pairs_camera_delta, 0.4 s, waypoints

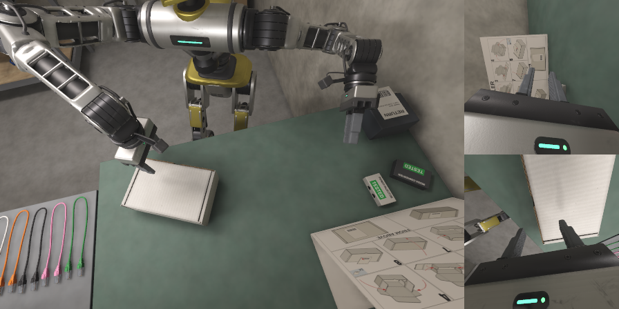R -217 9 578, 8 41 91, -18 90 -39, 67. L 301 -39 525, -9 99 12, 22 -9 97, 28. Base. Camera 641, -8 -40 -91

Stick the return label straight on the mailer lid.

R: position x=-79 y=+21 z=-27 rotation rx=+0.1 ry=+0.1 rz=+0.0 grip=-23 | L: position x=+0 y=+0 z=+0
